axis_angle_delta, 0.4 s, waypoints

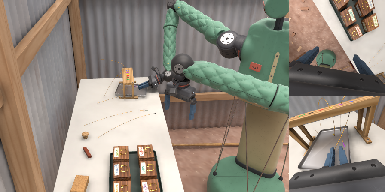R 325 -729 820, 65 -66 -38, -71 -71 0, 14. L 783 -115 1092, 0 0 -100, 0 -100 0, 110. Camera 1665 442 1740, -67 -56 -49, -65 76 0

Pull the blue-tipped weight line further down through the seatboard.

right position: 0.0 -0.2 0.2; rotation: 0.70 0.72 0.00 14.1
left position: 0.0 -0.1 0.0; rotation: -0.69 -0.72 0.00 0.1
